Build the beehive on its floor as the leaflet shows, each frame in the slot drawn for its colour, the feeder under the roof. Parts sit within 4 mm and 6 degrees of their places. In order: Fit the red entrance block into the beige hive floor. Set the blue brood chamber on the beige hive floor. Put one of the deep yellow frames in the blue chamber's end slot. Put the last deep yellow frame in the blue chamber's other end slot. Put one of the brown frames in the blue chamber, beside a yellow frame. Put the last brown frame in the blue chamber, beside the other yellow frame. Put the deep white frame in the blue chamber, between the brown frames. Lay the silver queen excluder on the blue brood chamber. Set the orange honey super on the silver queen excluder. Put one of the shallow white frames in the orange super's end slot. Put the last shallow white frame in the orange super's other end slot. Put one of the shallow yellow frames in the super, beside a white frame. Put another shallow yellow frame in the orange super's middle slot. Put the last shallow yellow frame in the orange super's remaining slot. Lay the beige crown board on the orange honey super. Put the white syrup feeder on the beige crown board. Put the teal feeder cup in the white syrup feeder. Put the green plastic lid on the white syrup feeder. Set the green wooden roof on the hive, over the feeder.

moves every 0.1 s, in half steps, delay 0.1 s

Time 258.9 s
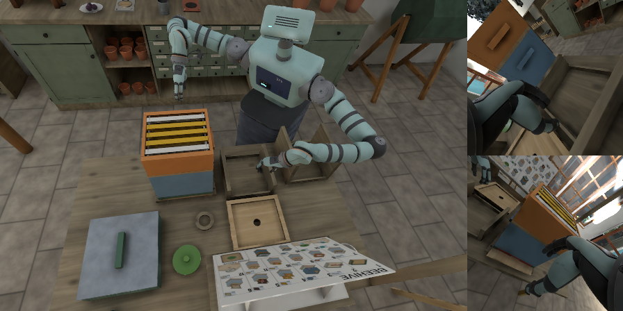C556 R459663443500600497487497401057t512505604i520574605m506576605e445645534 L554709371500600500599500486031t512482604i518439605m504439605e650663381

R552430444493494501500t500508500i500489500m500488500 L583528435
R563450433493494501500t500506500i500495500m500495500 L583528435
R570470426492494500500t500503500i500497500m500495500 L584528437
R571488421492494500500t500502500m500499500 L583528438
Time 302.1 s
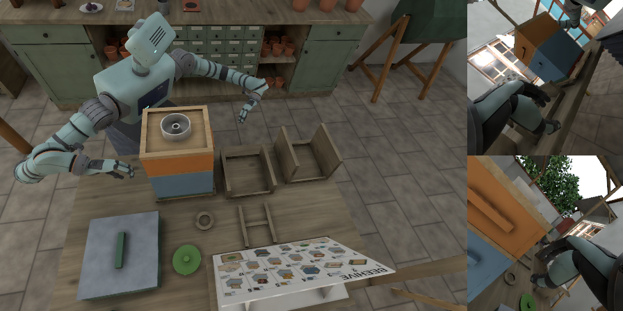C556 R422674344547588500588453498030t513518605i521561605m505560605e329695358 L529724459479588458538547580037t512486604i520436605m505436605e502715547

R497534503e503538497 L497534503e511536508
R497532503e504538496 L499532501e514536508
R497534503e503540497 L499532501e514538508
R497530503e504540496 L499528501e514536508
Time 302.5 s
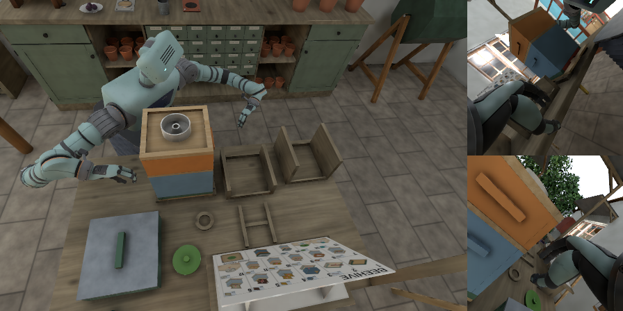C556 R422683345547588500588453499030t513518605i521561605m505560605e329704358 L529733460479588458538547580037t512486604i520436605m505436605e504724549

R494514503499500499500e506530494 L496512501e514526508
R493498504e501510499 L496496501499500499500e509510506
Re499498501 Le504500501
hold
